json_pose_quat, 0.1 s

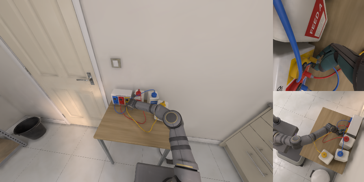R 616 336 43, 61 70 -38, 0 -47 -88, 11, tips 13 23 104, 13 56 105, 5 36 61. Base. Camera 26 170 699, 78 10 -62, 13 -99 0
{"arm": {"position": [0.616, 0.336, 0.043], "rotation": [0.486, -0.813, 0.166, -0.275], "gripper": 0.011, "thumb": [0.013, 0.023, 0.104], "index": [0.013, 0.056, 0.105], "middle": [0.005, 0.036, 0.061]}, "base": [0.000, 0.000, 0.000]}

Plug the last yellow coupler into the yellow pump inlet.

{"arm": {"position": [0.605, 0.336, 0.041], "rotation": [0.486, -0.813, 0.167, -0.274], "thumb": [0.013, 0.022, 0.104], "index": [0.013, 0.056, 0.106], "middle": [0.005, 0.036, 0.063]}}
